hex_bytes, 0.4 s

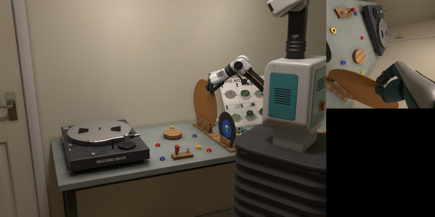R 258 460 1843, -22 77 60, -94 1 -34, 0, tips 15 40 123, 24 52 126, 6 52 124, -9 40 60, -21 40 54. Base. Camera 716, 0 29 96, 100 1 0

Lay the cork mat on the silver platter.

7857FF770800800800FFF8008008008008008008008008007F580A7E87FC80C7E4800800800
